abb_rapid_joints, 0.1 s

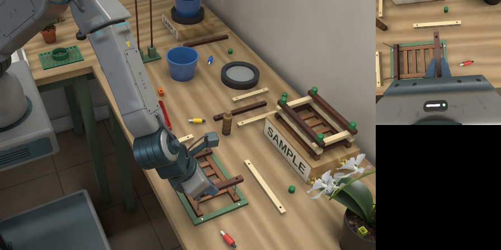R joints 41 44 -26 103 -100 -45 -120, 445 -448 81, 56 -3 -83, -3 -100 1, 13. Torso joints 539. Base. Camera 129 -933 828, 34 64 -69, 89 -46 1
MoveAbsJ [40.5,44.3,-25.5,103.3,-100.1,-44.9,-120.1], vmax, fine, tool0;
g_MoveTo 12.8;
Set_torso [538.9];
Set_base [0.0,0.0,0.0];

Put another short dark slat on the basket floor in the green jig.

MoveAbsJ [40.9,45.2,-25.0,103.2,-99.2,-44.6,-121.2], vmax, fine, tool0;
g_MoveTo 0.0;
Set_base [-0.1,0.0,0.0];
